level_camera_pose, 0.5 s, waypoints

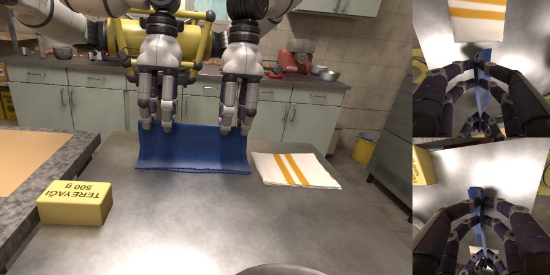R -113 278 658, 0 97 -22, -1 22 97, 1, tips 29 -11 234, 29 16 235, -29 13 235, -29 -14 235. L 106 279 661, 1 98 -22, 1 -22 -98, 2, tips 29 0 232, 29 -27 232, -29 -25 232, -29 1 231. Camera 388, 4 42 91, 100 -9 0
R472570414500597478499522597001t500500500i500500500m500500500r500500500 L526570415501598478501478402002t500500500i500500500m500500500r500500500

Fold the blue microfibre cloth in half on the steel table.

R472584429500598480499520598000t500530484i500456476m500456475r500543475 L526584430500598481501481402000t500477486i500536485m500534485r500467480
